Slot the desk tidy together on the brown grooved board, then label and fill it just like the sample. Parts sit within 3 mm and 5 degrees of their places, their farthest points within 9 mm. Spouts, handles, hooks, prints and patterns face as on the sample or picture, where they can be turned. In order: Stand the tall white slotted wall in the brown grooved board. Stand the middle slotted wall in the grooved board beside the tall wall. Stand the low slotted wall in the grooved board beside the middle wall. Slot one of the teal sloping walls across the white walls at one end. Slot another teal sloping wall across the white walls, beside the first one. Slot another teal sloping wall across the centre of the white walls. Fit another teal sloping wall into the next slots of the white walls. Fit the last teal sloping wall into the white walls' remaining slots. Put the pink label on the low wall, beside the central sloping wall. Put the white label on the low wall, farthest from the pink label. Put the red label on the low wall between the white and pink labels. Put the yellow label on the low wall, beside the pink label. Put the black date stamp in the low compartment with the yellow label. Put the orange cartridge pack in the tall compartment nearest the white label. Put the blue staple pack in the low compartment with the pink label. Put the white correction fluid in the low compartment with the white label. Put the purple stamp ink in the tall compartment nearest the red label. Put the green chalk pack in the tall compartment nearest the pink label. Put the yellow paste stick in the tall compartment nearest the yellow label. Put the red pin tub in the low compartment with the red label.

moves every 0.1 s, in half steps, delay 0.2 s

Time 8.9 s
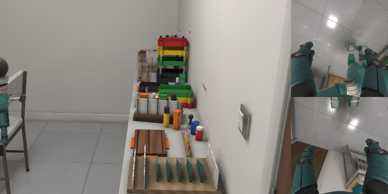C519 R404635450500600499463501593126t500425646i512574647m488574647e425598383 L380634543499600500538500407126t500575645i512426647m488426647e321611570

hold
R500496500e507506507 L500494500
R498484499e518512517 L498482499e495480497
R498468499e522508522 L498468499e493466496
R498454499e518496524 L498456499501500498500e496458495
R498446499e512488525 L498446499e501454496
R500446500e507482522 L500446500e502452494
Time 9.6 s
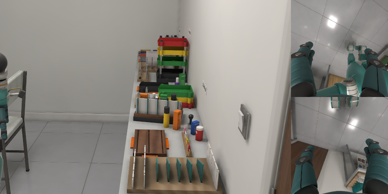C519 R404628450501600500463501593126t500425646i512574647m488574647e429599387 L380627543500600500538500407126t500575645i512426647m488426647e320604569

R502456501e503476514 L500454500e499456494
R500460500e499472509 L500458500e498460496
R500462500501500498500e498470503 L500460500e499462497
R500460500e494464501 L500460500e499460497
R500462500e494460498 L502462501e498460496
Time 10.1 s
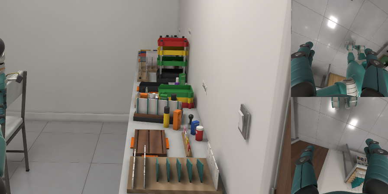C519 R404616450501600500463501593126t500425646i512574647m488574647e429594390 L380615543500600500538500407126t500575645i512426647m488426647e320595568

R500466500499500502500e494462498 L502468501e497462498
R502478501e496468495 L502478501e496464499
R503492502 L502492501499500502500
L502502501
hold
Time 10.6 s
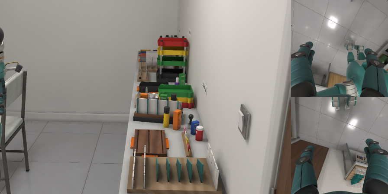C519 R404607450501600500463500593126t500425646i512574647m488574647e428584389 L380607543500600500538500407126t500575645i512426647m488426647e319583567

R500496500500500500500
hold
hold
B500501500
B501502499
B503504499
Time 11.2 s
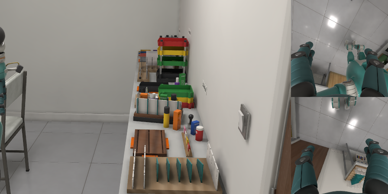C519 R405608450500600499463501593126t500425646i512574647m488574647e428585389 L380607543499600500538500407126t500575645i512426647m488426647e319584567

B504506498
B505508498
B506509498
B507511497
B508513496
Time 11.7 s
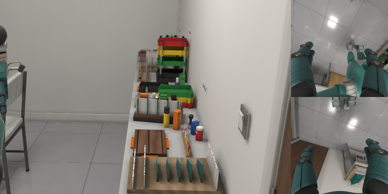C519 R405608453500600500463501593126t500425646i512574647m488574647e428585392 L382607546499600500537500407126t500575645i512426647m488426647e321584570

B509515496
B510516496
B511518495
B512519494
B513521494
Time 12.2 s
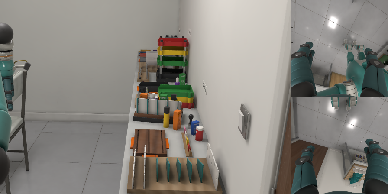C519 R407608461500600500465501594126t500425646i512574647m488574647e430585400 L385607554499600500536500407126t500575645i512426647m488426647e325584581

B514522494
B514524494
B515525493
B516527492
B518528492
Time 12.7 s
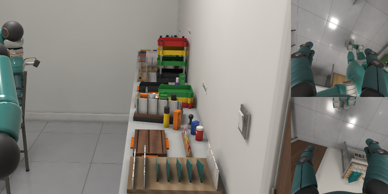C519 R410608473500600500467501594126t500425646i512574647m488574647e431585412 L390607566499600500534500406126t500575645i512426647m488426647e331584595

B519529492
B519530492
B519532491
B520533491
B521533491
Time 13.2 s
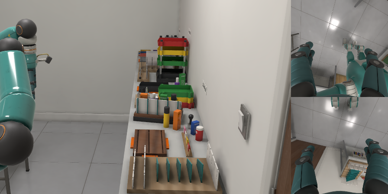C519 R415608488500600500470501595126t500425646i512574647m488574647e434585427 L398607582499600500531500405126t500575645i512426647m488426647e339584613

B522534491
B522535490
B523537489
B523537489
B523538490
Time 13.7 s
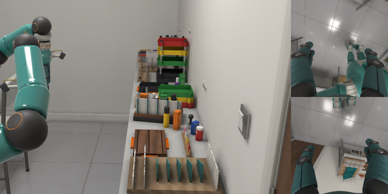C519 R420608504500600500473501596126t500425646i512574647m488574647e437584441 L406607599499600500528500404126t500575645i512426647m488426647e348584629

B524538490
B525539489
B525539489
B525540489
B525540489
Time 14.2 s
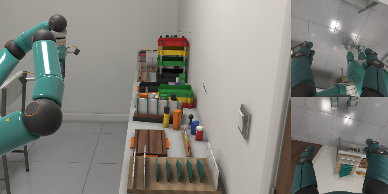C519 R427608524500600500477501597126t500425646i512574647m488574647e442584460 L417607619499600500524500403126t500575645i512426647m488426647e360584652

B525540489
B525540489
R500500500 B525540489
B525541488
B525541488
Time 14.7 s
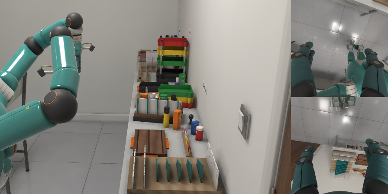C519 R437608547500600499482501598126t500425646i512574647m488574647e449584484 L431607642499600500519500402126t500575645i512426647m488426647e377584680

B525540489
B525540489
B525540489
B525539489
B525539489
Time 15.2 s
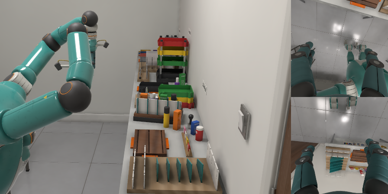C519 R446608567500600499486501599126t500425646i512574647m488574647e456584504 L445607663499600500515500401126t500575645i512426647m488426647e393584703

B524538489
B523538490
B523537490
B523536490
B522536490
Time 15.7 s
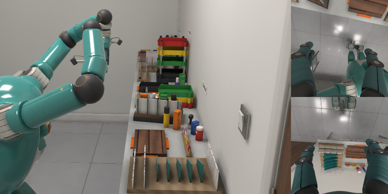C519 R457608586500600499490501599126t500425646i512574647m488574647e463584522 L459607682499600500511500401126t500575645i512426647m488426647e408584724

B522535490
B521534491
B520533491
B520532491
B519530491
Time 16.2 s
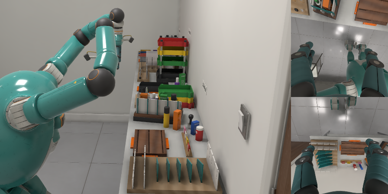C519 R465608601500600499493501600126t500425646i512574647m488574647e469584536 L471607697499600500508500400126t500575645i512426647m488426647e420584738

B518529492
B518528492
B517527493
B516525493
B515524493
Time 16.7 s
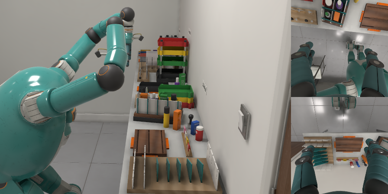C519 R475608617500600499497501600126t500425646i512574647m488574647e477584552 L484607712499600500504500400126t500575645i512426647m488426647e436584757

B514523494
B513521494
B512519495
B511518495
B510517495
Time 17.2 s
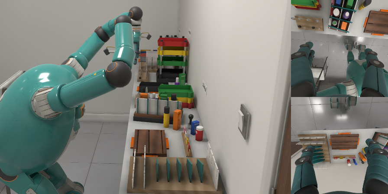C519 R481608626500600499499501600126t500425646i512574647m488574647e481584561 L493607722499600500502500400126t500575645i512426647m488426647e444584766

B509515496
B508513497
B507511497
B506510497
B505508498
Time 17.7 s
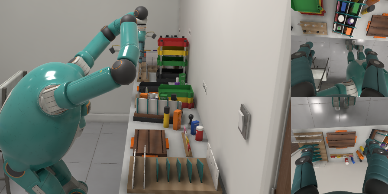C519 R486608634500600499501501600126t500425646i512574647m488574647e485584568 L499607729499600500500500400126t500575645i512426647m488426647e451584774

B504506498
B503504498
B501503499
hold
hold
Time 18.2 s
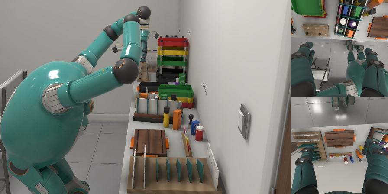C519 R489608637500600499502501600126t500425646i512574647m488574647e487584572 L503607732499600500499500400126t500575645i512426647m488426647e455584777

hold
hold
hold
hold
R507504493500504500500t500505500i500495500m500495500 L505504496500496500500
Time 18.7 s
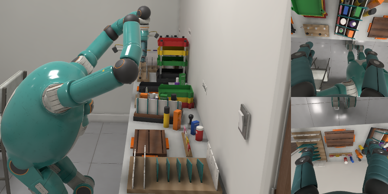C519 R489608637500600499502501600126t500425646i512574647m488574647e487584572 L502607732499600500499500400126t500575645i512426647m488426647e455584778

R518510483503510499500t500512500i500488500m500488500e490498476 L514508490499492502500
R532518471503516499500e477492458 L525516481501484503500
R541522460506522499500t500510499i500489499m500489499e466488446 L533522472501478503500
R552528451506530499500t500507499i500489499m500489499e460492437 L542526466499472504500
R561532442507534497500t500506500i500489500m500489500e467506442 L549530463498468506500
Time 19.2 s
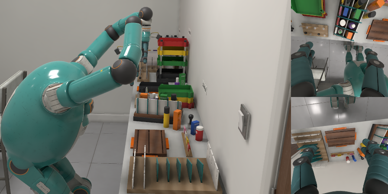C519 R494611633500600501511499599109t500436646i512562647m488562647e483583564 L506610729498600500508500400126t500575645i512426647m488426647e459583775

R566534438508534498500t500506500i500488500m500488500e478524447 L553534461498466506500
R567536439509536497500t500506500i500487500m500487500e482530452 L554534459498466503500
R566536441506536494500t500507500i500488500m500488500e483526460 L554534459498466503500
R565536440505536496500t500508500i500488500m500488500e483524464 L553534461497466505500
R565536440506536494500t500509500i500488500m500488500 L552534462497464505500
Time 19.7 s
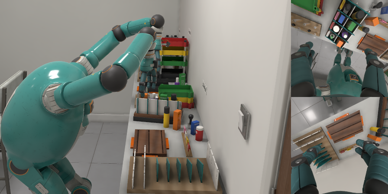C519 R511620617504600508542491590083t500446645i512545646m488545646e476588550 L520618718493600497538500407126t500575645i512426647m488426647e471582765

R566536438506536494500t500509500i500488500m500488500 L551534460498464503500
R563536439506536494500t500509500i500488500m500488500 L551534460496466502500
R565536440504534493500t500509500i500488500m500488500 L553534461495466504500
R565536440504534493500t500512500i500489500m500489500 L553532461495466504500
R563536441504536493500t500512500i500495500m500495500 L550532461496468502500
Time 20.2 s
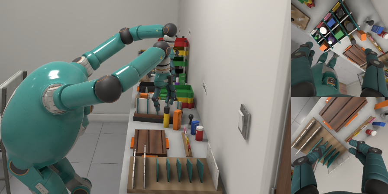C519 R528629601511599511569484571054t500458646i512528647m488528647e473595542 L534628708490599492566500425126t500575645i512426647m488426647e482585754

R563536441504536493500t500512500i500496500m500496500 L544530467496470502500
R563534441503536492500t500512500 L536524471496476502500
R563536441503536492500t500502499i500497499m500497499 L526516479497482501500
R563536441503536492500t500509497i500491497m500491497 L516510487498488499500
R563536441501536491500t500502500i500499500m500499500 L508506496
